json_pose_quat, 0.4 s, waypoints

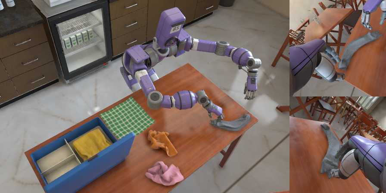R 644 53 67, 8 7 -99, 79 61 11, 34, tips 15 22 124, 21 71 125, 4 71 125, -13 72 122. L 669 310 142, 5 -3 -100, -77 64 -5, 34, tips 15 -22 125, 21 -71 126, 4 -71 125, -13 -72 122. Base. Camera 1142 -976 1486, -50 41 -77, 61 80 3
{"right": {"position": [0.644, 0.053, 0.067], "rotation": [0.022, 0.440, 0.896, 0.048], "gripper": 0.034, "thumb": [0.015, 0.022, 0.124], "index": [0.021, 0.071, 0.125], "middle": [0.004, 0.071, 0.125], "ring": [-0.013, 0.072, 0.122]}, "left": {"position": [0.669, 0.310, 0.142], "rotation": [0.014, -0.425, 0.905, -0.024], "gripper": 0.034, "thumb": [0.015, -0.022, 0.125], "index": [0.021, -0.071, 0.126], "middle": [0.004, -0.071, 0.125], "ring": [-0.013, -0.072, 0.122]}, "base": [0.000, 0.000, 0.000]}

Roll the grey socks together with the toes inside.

{"right": {"position": [0.652, 0.067, 0.017], "rotation": [0.015, 0.422, 0.906, 0.029], "gripper": 0.035, "index": [0.021, 0.072, 0.125], "ring": [-0.012, 0.071, 0.122]}, "left": {"rotation": [0.013, -0.425, 0.905, -0.024], "thumb": [0.015, -0.021, 0.124], "middle": [0.004, -0.072, 0.126], "ring": [-0.013, -0.072, 0.121]}}
